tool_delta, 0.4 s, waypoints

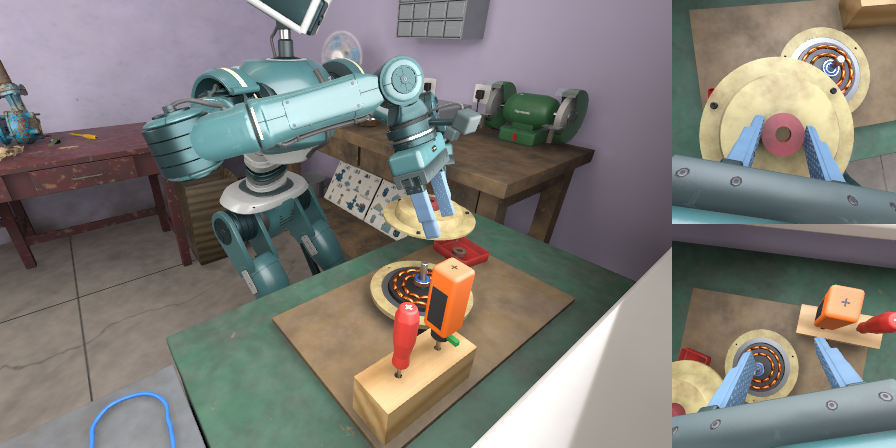R 161 250 481, 37 91 -20, -51 2 -86, 70. L 220 335 737, 12 90 -42, -97 1 -26, 47. Base. Camera 1272, 0 48 88, 100 -1 0

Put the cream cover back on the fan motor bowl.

R524565496482481544500 L615576570500501500490 B500500500
